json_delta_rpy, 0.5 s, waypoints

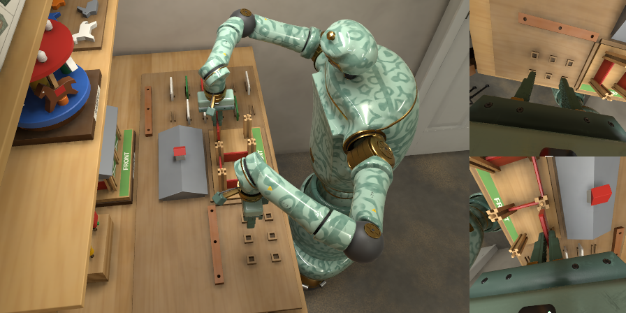R 498 -32 185, -1 1 -100, 100 -1 -1, 7. L 442 338 205, 1 0 -100, -1 -100 0, 46. Base. Camera 540 874 1193, -7 -60 -80, -99 11 0

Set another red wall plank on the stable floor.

{"right": {"position": {"x": 0.0, "y": -0.2, "z": -11.6}, "rotation": {"roll": 0.0, "pitch": -0.1, "yaw": 0.0}, "grip": 0.00}, "left": {"position": {"x": -0.1, "y": 0.1, "z": 0.0}}}
